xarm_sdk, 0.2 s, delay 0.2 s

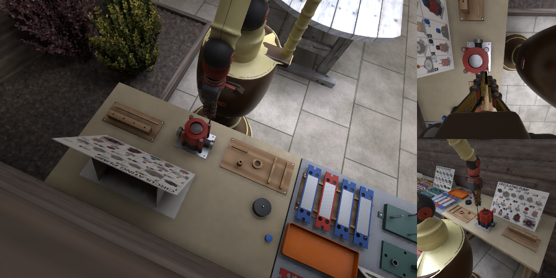R 385 9 1019, 1 2 -100, -100 -6 -1, 4. Base. Camera 827 124 1756, -41 -9 -91, -39 92 8
arm.set_servo_cartesian([385.0, 8.9, 1019.3, -179.3, 1.3, -86.8])
arm.set_gripper_position(24)
base.move(0.0, 0.0, 0.0)

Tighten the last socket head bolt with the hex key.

arm.set_servo_cartesian([380.7, 10.9, 1018.8, -180.1, 1.0, -140.5])
arm.set_gripper_position(0)
base.move(0.2, 0.1, 0.0)
